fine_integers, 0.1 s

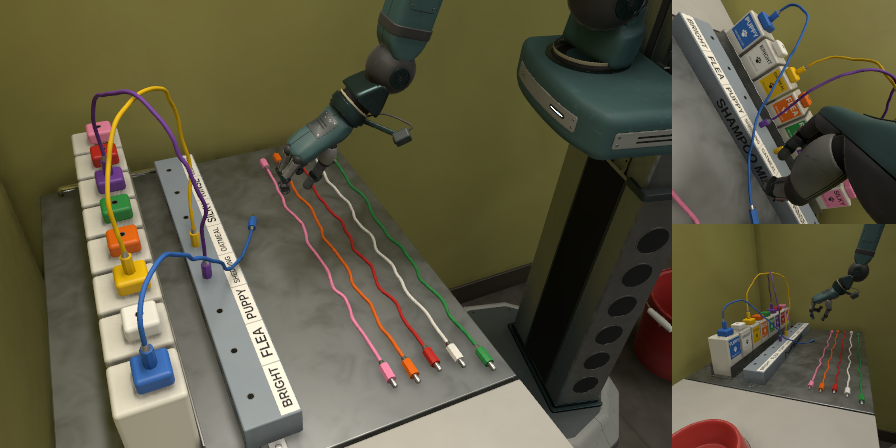R 565 82 164, 26 -18 -95, 88 44 16, 14, tips 15 26 124, 15 68 125, 7 43 74. Base. Camera 636 862 726, -13 -76 -64, -99 16 1
56519,8240,16390,15118,23768,-196,1439,1523,2606,12425,1489,6798,12509,656,4293,7375,0,0,0

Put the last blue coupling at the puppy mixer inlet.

56399,5270,16740,17310,23352,-117,1411,1484,2538,12401,1474,6755,12505,650,4269,7378,-3,0,1
